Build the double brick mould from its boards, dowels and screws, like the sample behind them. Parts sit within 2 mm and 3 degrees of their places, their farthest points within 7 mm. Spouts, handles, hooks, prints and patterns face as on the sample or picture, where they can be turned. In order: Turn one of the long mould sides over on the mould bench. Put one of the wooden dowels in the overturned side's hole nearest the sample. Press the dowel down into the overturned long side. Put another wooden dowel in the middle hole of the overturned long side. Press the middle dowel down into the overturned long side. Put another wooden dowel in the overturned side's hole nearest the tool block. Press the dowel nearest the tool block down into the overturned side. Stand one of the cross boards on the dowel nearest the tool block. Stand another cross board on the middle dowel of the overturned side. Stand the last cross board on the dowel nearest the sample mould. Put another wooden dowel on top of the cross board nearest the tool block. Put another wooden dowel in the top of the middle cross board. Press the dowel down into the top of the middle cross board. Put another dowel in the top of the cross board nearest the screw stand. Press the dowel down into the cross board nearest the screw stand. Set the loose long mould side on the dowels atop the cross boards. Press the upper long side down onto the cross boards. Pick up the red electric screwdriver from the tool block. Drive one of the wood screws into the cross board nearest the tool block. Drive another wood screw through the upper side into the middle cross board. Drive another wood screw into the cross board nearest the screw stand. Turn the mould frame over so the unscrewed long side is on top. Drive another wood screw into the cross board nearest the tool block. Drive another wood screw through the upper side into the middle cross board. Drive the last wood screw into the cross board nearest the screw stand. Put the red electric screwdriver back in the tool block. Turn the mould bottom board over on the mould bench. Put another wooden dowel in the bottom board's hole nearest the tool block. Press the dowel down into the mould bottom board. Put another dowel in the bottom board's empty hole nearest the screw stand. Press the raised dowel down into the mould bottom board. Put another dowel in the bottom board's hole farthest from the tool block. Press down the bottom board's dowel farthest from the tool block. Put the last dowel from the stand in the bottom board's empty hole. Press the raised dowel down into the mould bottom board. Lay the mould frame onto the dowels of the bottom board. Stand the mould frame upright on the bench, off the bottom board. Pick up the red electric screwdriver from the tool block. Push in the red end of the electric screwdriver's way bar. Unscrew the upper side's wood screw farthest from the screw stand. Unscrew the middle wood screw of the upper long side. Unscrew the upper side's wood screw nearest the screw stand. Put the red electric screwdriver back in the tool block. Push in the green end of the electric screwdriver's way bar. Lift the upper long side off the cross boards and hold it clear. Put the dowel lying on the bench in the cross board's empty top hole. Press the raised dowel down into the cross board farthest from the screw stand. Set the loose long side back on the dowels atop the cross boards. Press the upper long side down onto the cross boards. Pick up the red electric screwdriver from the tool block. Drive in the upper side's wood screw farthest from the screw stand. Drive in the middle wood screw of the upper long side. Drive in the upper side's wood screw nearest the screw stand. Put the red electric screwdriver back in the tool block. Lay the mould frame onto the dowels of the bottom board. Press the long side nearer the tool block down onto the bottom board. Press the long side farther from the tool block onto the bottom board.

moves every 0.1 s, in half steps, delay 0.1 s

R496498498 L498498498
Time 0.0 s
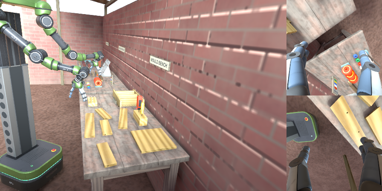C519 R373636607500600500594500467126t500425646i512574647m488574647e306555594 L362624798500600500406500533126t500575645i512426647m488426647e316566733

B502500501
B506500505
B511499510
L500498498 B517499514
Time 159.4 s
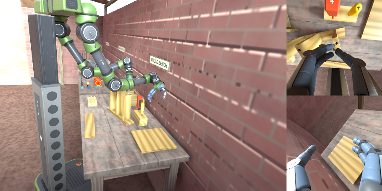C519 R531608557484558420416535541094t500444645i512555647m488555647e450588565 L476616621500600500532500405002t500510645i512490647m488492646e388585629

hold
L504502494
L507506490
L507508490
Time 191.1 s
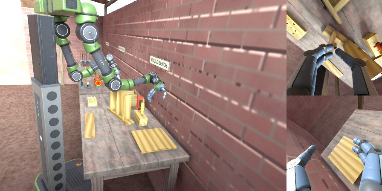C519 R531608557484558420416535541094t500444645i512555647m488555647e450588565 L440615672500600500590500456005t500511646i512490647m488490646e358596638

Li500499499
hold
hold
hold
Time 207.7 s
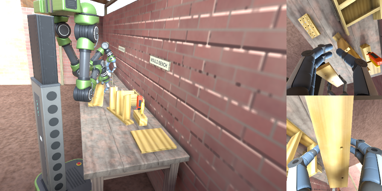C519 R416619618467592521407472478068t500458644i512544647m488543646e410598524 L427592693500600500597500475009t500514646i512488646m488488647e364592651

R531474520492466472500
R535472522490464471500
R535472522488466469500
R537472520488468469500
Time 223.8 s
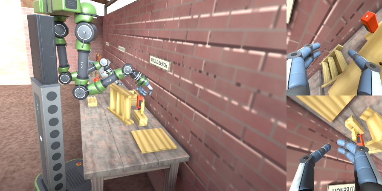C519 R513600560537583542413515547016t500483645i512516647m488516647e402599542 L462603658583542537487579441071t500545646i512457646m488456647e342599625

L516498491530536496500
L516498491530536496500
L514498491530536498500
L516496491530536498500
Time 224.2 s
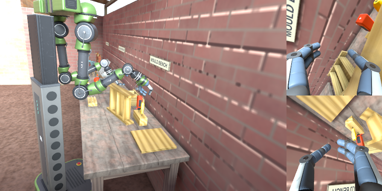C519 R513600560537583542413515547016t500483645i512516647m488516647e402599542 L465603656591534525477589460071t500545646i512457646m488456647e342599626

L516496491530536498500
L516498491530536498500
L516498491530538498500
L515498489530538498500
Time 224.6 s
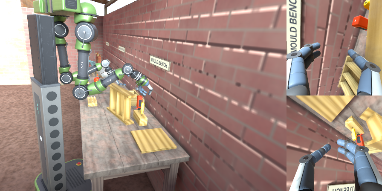C519 R513600560537583542413515547016t500483645i512516647m488516647e402599542 L468602655595530510472594482071t500545646i512457646m488456647e344599626

L515498489530536498500
L516498491530536498500
L516498491530536500500
L516500491528536500500
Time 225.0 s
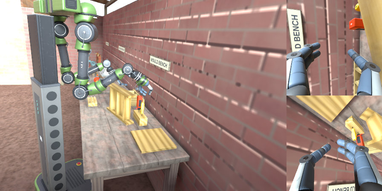C519 R513600560537583542413515547016t500483645i512516647m488516647e402599542 L472602652596529493472596506071t500545646i512457646m488456647e347599628

L516500491528536500500
L516500491530536500500
L516500491530538500500
L518500491530538500500
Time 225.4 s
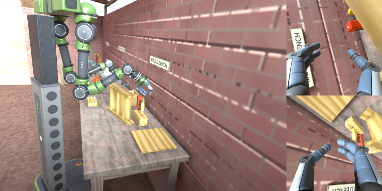C519 R513600560537583542413515547016t500483645i512516647m488516647e402599542 L475603651592532478475592529071t500545646i512457646m488456647e352598629

L516500491528534500500
L512500493520524501500
L504500496
hold
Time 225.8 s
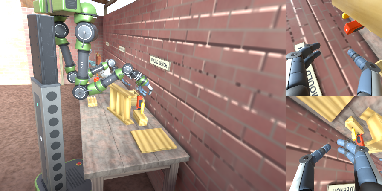C519 R513600560537583542413515547016t500483645i512516647m488516647e402599542 L478603649586537465483586548071t500545646i512457646m488456647e357597631

hold
hold
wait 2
R496498500 L496496498
L494496498
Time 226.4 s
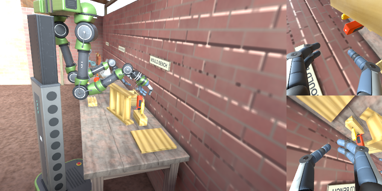C519 R513600560537583542413515547016t500483645i512516647m488516647e402599542 L478603649585537464484585550071t500545646i512457646m488456647e357597632

hold
hold
hold
hold
L504500498510512499500
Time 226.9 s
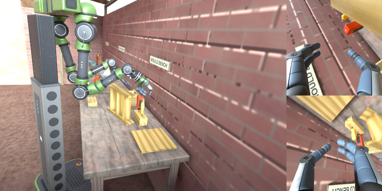C519 R513600560537583542413515547016t500483645i512516647m488516647e402599542 L477603649585537464484585550071t500545646i512457646m488456647e357597631

L512500493520524501500
L518502491528534502500
L518502491530536502500
L518502491530538502500
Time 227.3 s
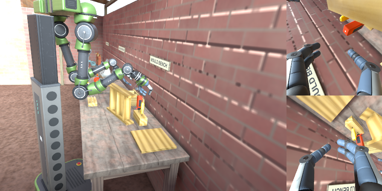C519 R513600560537583542413515547016t500483645i512516647m488516647e402599542 L480603647580543457491579561071t500545646i512457646m488456647e362596633

L518502491528538502500
L517504489528536502500
L517504489530536502500
L515504489530536502500
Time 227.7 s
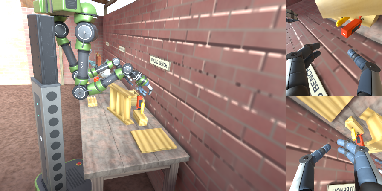C519 R513600560537583542413515547016t500483645i512516647m488516647e402599542 L482604646570551449503568573071t500545646i512457646m488456647e367594635

L517504489530536504500
L517506489530536504500
L517506489530536504500
L517506489530536504500
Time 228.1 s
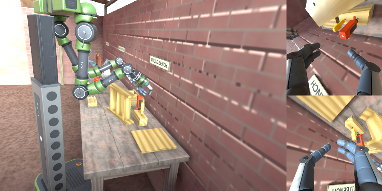C519 R513600560537583542413515547016t500483645i512516647m488516647e402599542 L485605644557562446519554582071t500545646i512457646m488456647e373592636

L517506489530536504500
L517506489530536504500
L517508487528536504500
L517510487530536504500
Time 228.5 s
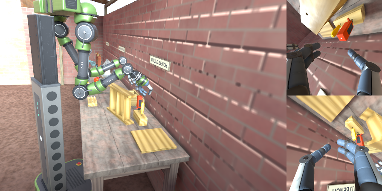C519 R513600560537583542413515547016t500483645i512516647m488516647e402599542 L489607642543573447537540584071t500545646i512457646m488456647e380589636

L517510487530536504500
L515510487530536504500
L515510487530536504500
L515512487530536504500
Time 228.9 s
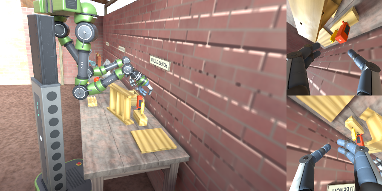C519 R513600560537583542413515547016t500483645i512516647m488516647e402599542 L492609640529583453554526580071t500545646i512457646m488456647e386586635

L517512487530536504500
L517514487530534506500
L517514487530534506500
L515514487530534506500
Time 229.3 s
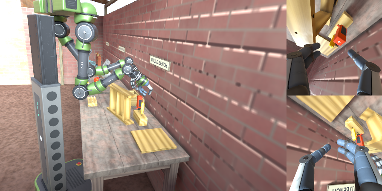C519 R513600560537583542413515547016t500483645i512516647m488516647e402599542 L495612638517592464570514570071t500545646i512457646m488456647e391583633

L515514487530536504500
L515516487530536506500
L515518487530536506500
L515518487530534506500
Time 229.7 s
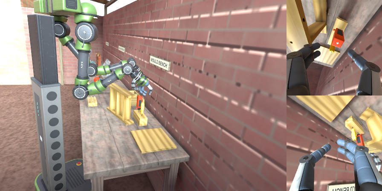C519 R513600560537583542413515547016t500483645i512516647m488516647e402599542 L498616636506598481585505553071t500545646i512457646m488456647e397579629

L515524485528534506500
L513540489524528505500
L508556492518520503500
L502548496
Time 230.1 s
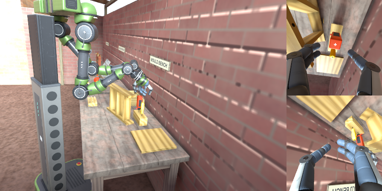C519 R513600560537583542413515547016t500483645i512516647m488516647e402599542 L501620634500600496593501538071t500545646i512457646m488456647e399577627

R496496500 L498526498504504500500
hold
hold
hold
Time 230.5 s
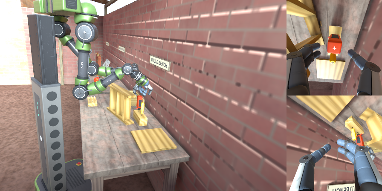C519 R513600560537583542413515547016t500483645i512516647m488516647e402599542 L502626634499600500594500534071t500545646i512457646m488456647e399577626

L498512500500502498500t500496500i500504500m500504500
L500530500t500495500i500505500m500505500
L498552500i500505500m500505500
L498566500t500495500i500505500m500505500
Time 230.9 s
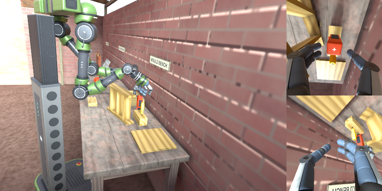C519 R513600560537583542413515547016t500483645i512516647m488516647e402599542 L502631634500600500594500533063t500541646i512461646m488460647e399577626

L498576500t500495499
L498580500t500484497i500512499m500512499
L498576500t500494499i500504500m500505500
L496568500t500502500i500499500m500499500
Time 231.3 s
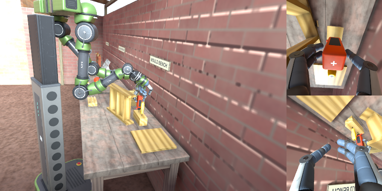C519 R513600560537583542413515547016t500483645i512516647m488516647e402599542 L502645634500600500594500533044t500529644i512469646m488469646e400576626

L496554500
L496542500t500506501m500496500
L498524500
L498510500
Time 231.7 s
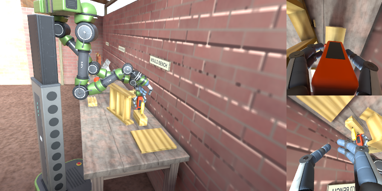C519 R513600560537583542413515547016t500483645i512516647m488516647e402599542 L502653634500600500594500533055t500536645i512464646m488464646e401575626

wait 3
Lt500495500i500505500m500505500
hold
Lt500495500
Lt500495500i500505500m500505500
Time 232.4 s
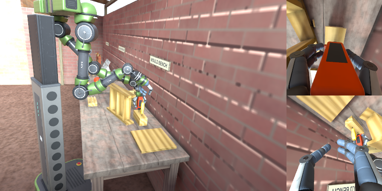C519 R513600560537583542413515547016t500483645i512516647m488516647e402599542 L502654634500600500594500533050t500534645i512467646m488467646e402575626

Lt500495500i500505500m500505500
Lt500495500i500505500m500505500
Lt500495500i500505500m500505500
Lt500501500i500501500m500500501
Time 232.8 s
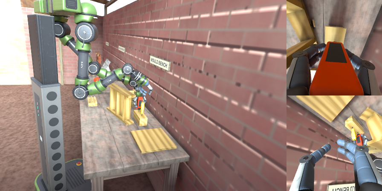C519 R513600560537583542413515547016t500483645i512516647m488516647e402599542 L502653634500600500594500533040t500529646i512472647m488472647e402575626

Lt500487496i500509498m500509498
Lt500475490i500519494m500519494
Lt500465483i500527490m500527489
Lt500467485
Lt500467485i500527490m500527490
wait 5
L496494500
hold
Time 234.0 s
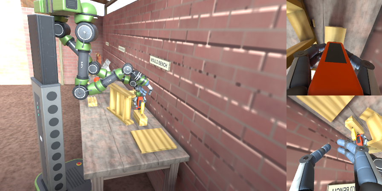C519 R513600560537583542413515547016t500483645i512516647m488516647e402599542 L502654634500600500594500533036t500526644i512474646m488474646e402575626

hold
hold
L496474500
L496450500
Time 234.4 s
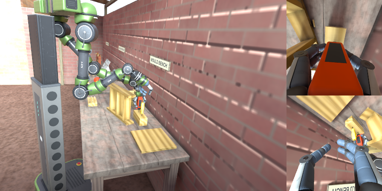C519 R513600560537583542413515547016t500483645i512516647m488516647e402599542 L502653634500600500594500533036t500526644i512474646m488474646e401575626

L496420500
L494402502
L487386511506498504500
L475386523514492505500
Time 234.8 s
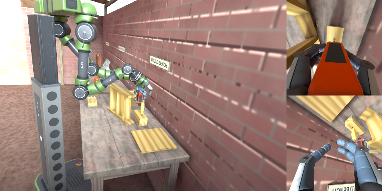C519 R513600560537583542413515547016t500483645i512516647m488516647e402599542 L502640634501600500594499533036t500526644i512474646m488474646e399577626

L462398540524484507500
L449412553530478506500
L441422562534472506500
L434426566534468504500
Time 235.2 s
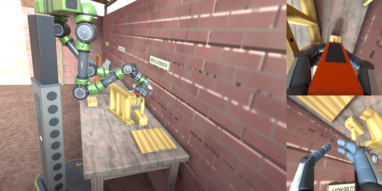C519 R513600560537583542413515547016t500483645i512516647m488516647e402599542 L494622643496599516590496543036t500526644i512474646m488474646e395581625

L432424570532464500500
L426426572532464496500
L422426575530462492500
L416430577527462488500
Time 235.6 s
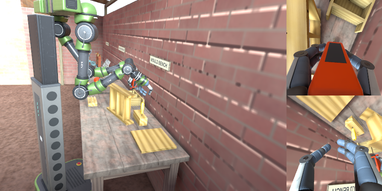C519 R513600560537583542413515547016t500483645i512516647m488516647e402599542 L482609656492594533579485560036t500526644i512474646m488474646e389584625

L410432579523464487500
L406438580521466485500
L400444580517468485500
L396452578515470485500
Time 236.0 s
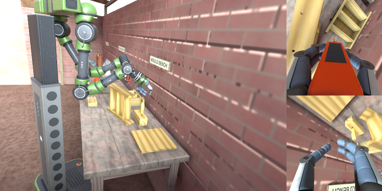C519 R513600560537583542413515547016t500483645i512516647m488516647e402599542 L469600668493590542565472571036t500526644i512474646m488474646e383588627

L390458577511472483500
L384466571507476484500
L377472561503480484500
L371480552499482486500
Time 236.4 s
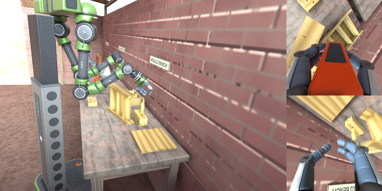C519 R513600560537583542413515547016t500483645i512516647m488516647e402599542 L450593681495589546550462578036t500526644i512474646m488474646e372593629

L368492534493486486500
L367506516485488487500
L373524487477492485500
L384538463471494488500
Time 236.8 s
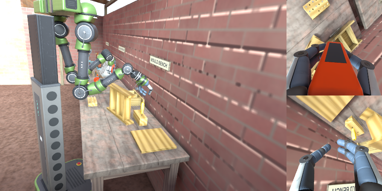C519 R513600560537583542413515547016t500483645i512516647m488516647e402599542 L428593686500591541540463584036t500526644i512474646m488474646e356598629

L404556437465496490500
L425568422463496492500
L447580413462496496500
L461588412462494498500
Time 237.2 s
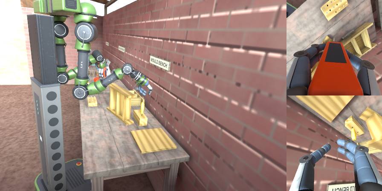C519 R512600560537583542413515547016t500483645i512516647m488516647e402599542 L412603675506598521536478591036t500526644i512474646m488474646e337600624

L471592412464492500500
L475590417468492502500t500468486
L481562441478494503500
hold
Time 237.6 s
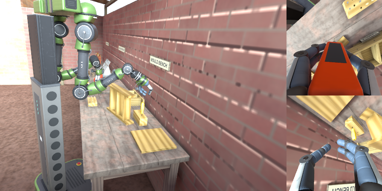C519 R513600560537583542413515547016t500483645i512516647m488516647e402599542 L407619660505600501532497595036t500526644i512474646m488474646e324598620

hold
L498498498498500500500
hold
hold
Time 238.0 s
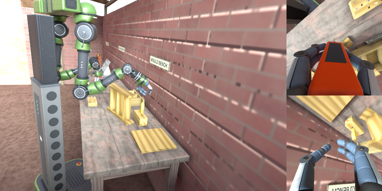C519 R513600560537583542413515547016t500483645i512516647m488516647e402599542 L406622658504600498531500595036t500526644i512474646m488474646e322598620

B499501500
B494506500
B485514500
B474525499
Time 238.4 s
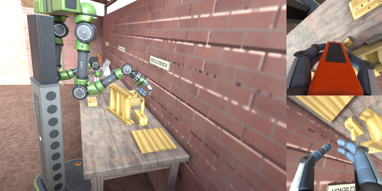C519 R511600560536583542413514547016t500483645i512516647m488516647e401599542 L405622658504600498531501595036t500526644i512474646m488474646e321598620

B466533499
B460539499
B457542500
B457541499
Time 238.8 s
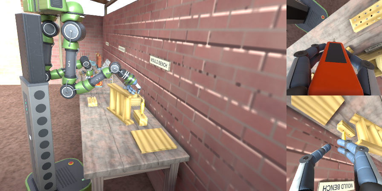C519 R489599561537583542413515547016t500483645i512516647m488516647e381599542 L383621658504600498531501595036t500526644i512474646m488474646e301598620

B462536499
B469529499
B479521500
B489511500
